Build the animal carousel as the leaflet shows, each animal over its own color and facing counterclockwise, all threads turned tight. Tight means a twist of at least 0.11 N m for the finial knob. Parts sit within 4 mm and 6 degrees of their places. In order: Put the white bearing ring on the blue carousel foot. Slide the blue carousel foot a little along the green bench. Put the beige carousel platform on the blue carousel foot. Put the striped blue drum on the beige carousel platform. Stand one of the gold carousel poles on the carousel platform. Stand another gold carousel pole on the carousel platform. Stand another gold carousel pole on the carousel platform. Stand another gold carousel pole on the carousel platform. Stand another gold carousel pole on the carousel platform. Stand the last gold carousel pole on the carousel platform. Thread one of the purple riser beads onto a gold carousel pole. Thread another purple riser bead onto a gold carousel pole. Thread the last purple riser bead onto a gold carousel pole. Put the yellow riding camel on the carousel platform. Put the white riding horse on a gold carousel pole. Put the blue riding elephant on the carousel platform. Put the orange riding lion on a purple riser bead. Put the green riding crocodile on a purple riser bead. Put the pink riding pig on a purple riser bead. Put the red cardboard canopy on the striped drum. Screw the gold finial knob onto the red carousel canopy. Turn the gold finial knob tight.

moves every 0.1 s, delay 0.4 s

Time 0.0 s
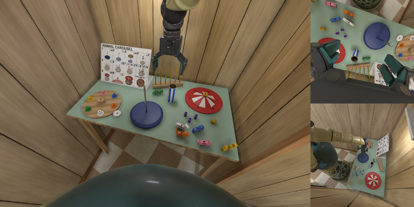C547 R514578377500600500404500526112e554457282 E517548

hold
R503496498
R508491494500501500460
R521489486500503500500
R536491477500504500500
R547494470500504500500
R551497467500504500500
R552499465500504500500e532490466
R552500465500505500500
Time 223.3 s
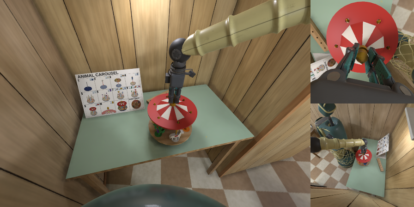C543 R522598370500600500487500401028e612485311 E503543

R499499503500519500500e488492495
R499499503500518500500
R499500503500520500500
R499500503500533500500e475484492
R499499503500544500500
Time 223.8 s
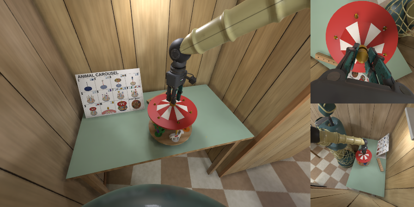C543 R522598370499600500429499430027e601476306 E503543

R499499503500538499500e470483489
R500499503500526499500
R500499503500520500500
R500499503501518500500
R500499503501518499500
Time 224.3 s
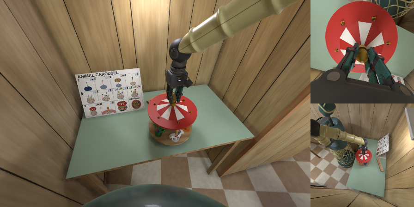C543 R522598370499600500403499476027e591469302 E503543

R500499503500521500500
R500499503500533500500e472489492
R500499503500546500500
R499499503500553500500e452487486
R500499503500554499500
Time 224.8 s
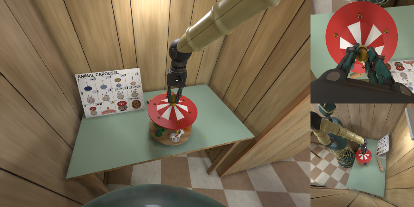C543 R522598370500600500401500517027e581463298 E503543

R500499503500555499500e448491486
R500499502500555499500
R500499503500554500500
R500499502500555500500
R500499502500555499500e447503489
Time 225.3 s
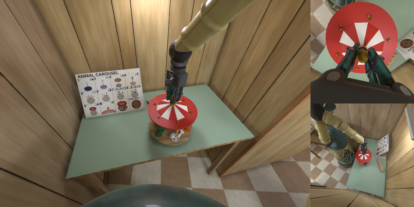C543 R522598370499600500444499583027e561457291 E503543

R500499503499551499500
R500499503500532500500
hold
R500499503500502500500
hold
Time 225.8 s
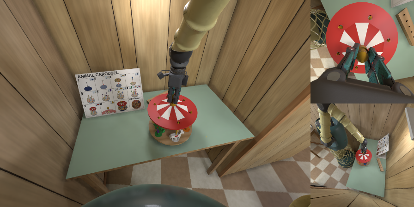C543 R522598370499600500542500591027e534456284 E503543

hold
R500500500500500500500
hold
hold
hold
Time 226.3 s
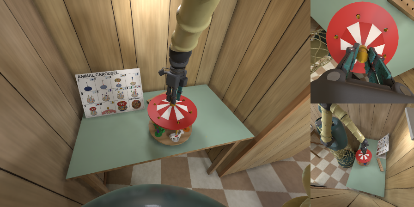C543 R522598370500600500566500575027e526458283 E503543

R499500501500500500514
hold
hold
hold
R500500499500498500500
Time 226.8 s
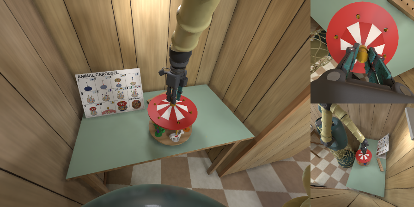C543 R522598370500600500566500575027e526457283 E503543

R501499500500481500500
R501499502500460500500
R501499502501448500500e549496511
R500500500501446500500
R499500499500446500500e552501512
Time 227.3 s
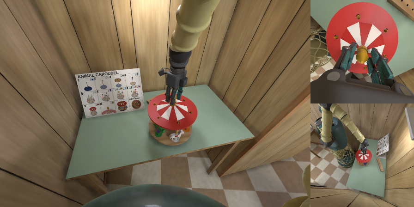C543 R522598370500600500563500578041e526458283 E503543

R499500500500447499500
R500500501500446500500e551507514
R500500500500447500500
R500500500500446500500e551512515
R500500499500447500500
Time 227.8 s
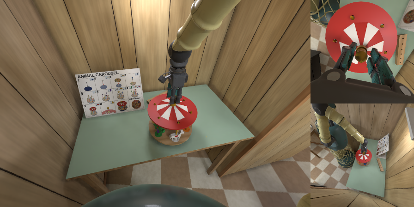C543 R522598371500600500472500596041e550456289 E503543

R500500500500446500500e549518516
R500500500500446500500
R500500500500447500500e545523516
R499500500501447500500
R499501499501446500500e540526515
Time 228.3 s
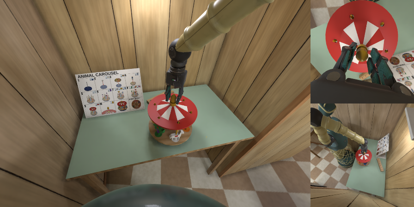C543 R522598370500600500404500527041e576462296 E503543

R500501499500446500500
R500500500500447500500
R500500501500446500500e531529515
R499500500500446500500
R499501500500447500500e525528513
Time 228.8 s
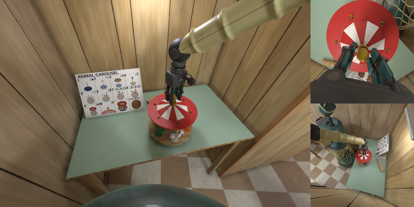C543 R522598370500600501426500433041e599474305 E503543

R499500500501446500500
R500500500501446500500e521527511
R500500499500447500500
R500501499500447499500e516525511
R499500500500446500500
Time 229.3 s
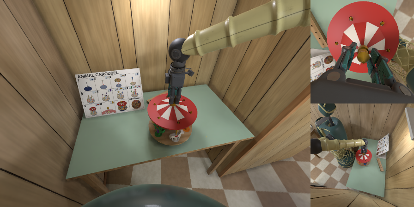C543 R522598371500600500517500402041e615489313 E503543

R499500500500446500500
R500500500500446500500e512523508
R500500500501446500500
R500501500500445500500e510521507
R500500499500447500500
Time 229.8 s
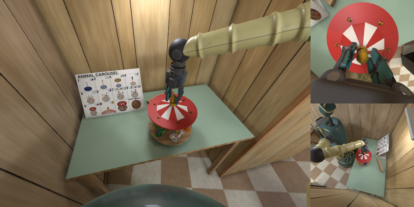C543 R522598371500600500593500462041e624503318 E503543

R499500500500464500500e506514505
R499500500
R500500500500498500500
R499500499500500500482
hold
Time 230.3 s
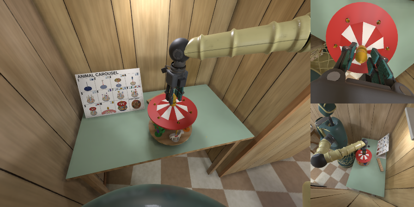C543 R522598370500600500583500555041e630513322 E503543

hold
R501500501
R501500501500502500500
R501500501500518500492
R501500501500539500500e494487495
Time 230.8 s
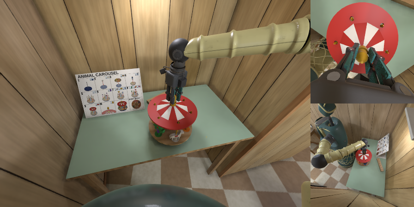C543 R522598370500600500580500560028e630515323 E503543

R501500501500552500500
R501500501500555500504e491480493
R500500501500555500500
R500500501499554500500e489479493
R500500501500543500500
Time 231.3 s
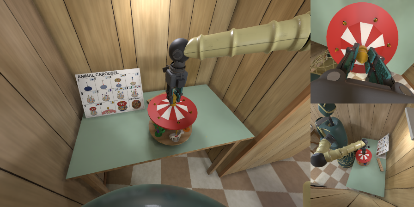C543 R522598370500600500596500527028e629512322 E503543

R500500501500529500500
R499500501500520500500
R499500501500518500500e495494498
R499500501500518500500
R499500501500519500500
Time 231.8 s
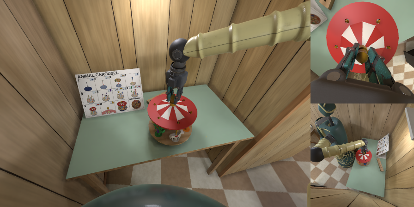C543 R522598370500600500581500442028e624502318 E503543

R499500501500531500500e490486495
R499500502500545500500
R499500502500552500500e480475490
R498500502500554500500
R498500502500543500500e480479492
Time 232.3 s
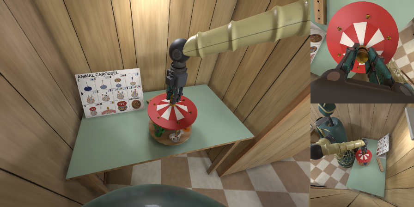C543 R522598370500600500555500416028e621497316 E503543

R499500503500528499500
R499500503500520500500
R499500503500518500500
R499500503500518500500
R499500503500519500500e489492496
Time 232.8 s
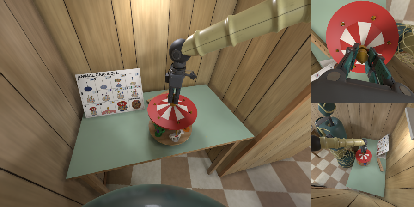C543 R522599370500600500473500404028e612486311 E503543

R499500503500531500500
R499500503500545500500e472478489
R499500503500552500500
R499500503500553500500e462475486
R499500503500543499500
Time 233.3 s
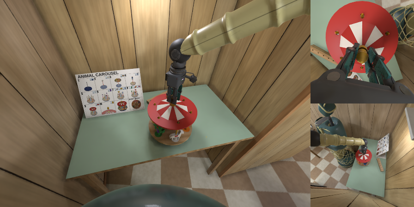C543 R522598370500600500441500419028e606480309 E503543

R500500503500529499500
R500499503500521500500
R500499503501518500500
R500499503501518499500e485493496
R500499503500519499500
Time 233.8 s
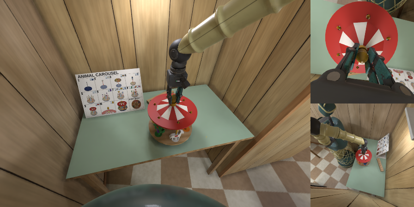C543 R522598370500600500400500491028e590468302 E503543

R500499503500530500500
R500499503500544500500
R500499503500541500500
R500499503500528499500
R500499503500520499500e480495494
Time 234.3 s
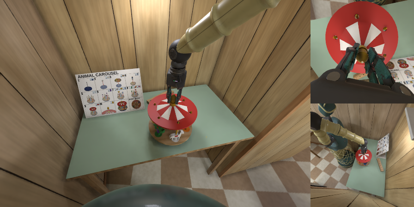C543 R522599370500600500404500527027e582464299 E503543

R500499503501518500500
R500499503501519500500
R500499503500520500500
R500499502500530500500
R500499502500544500500e459495490
